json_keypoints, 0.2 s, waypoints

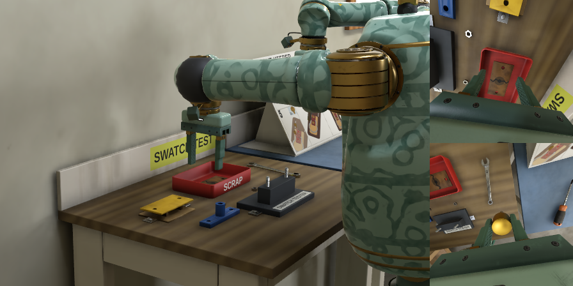R 406 -287 1061, 1 1 -100, 0 -100 -1, 37. L 533 -4 932, 1 1 -100, 100 1 1, 66. Base. Camera -387 1345 1387, 54 -81 -24, -83 -56 1
{"right": {"points": [405.2, -288.3, 1181.1, 405.9, -258.8, 1061.3, 405.9, -316.0, 1060.8]}, "left": {"points": [532.0, -4.3, 1052.5, 576.2, -3.2, 932.9, 490.1, -4.0, 932.1]}, "base": [0.0, 0.0, 0.000]}

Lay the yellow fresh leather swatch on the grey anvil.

{"right": {"points": [404.8, -287.7, 1182.2, 405.5, -260.9, 1062.4, 405.5, -312.9, 1062.1]}, "left": {"points": [525.6, 47.5, 1055.9, 569.1, 48.7, 936.1, 483.0, 47.9, 935.7]}, "base": [-0.1, 0.0, 0.000]}
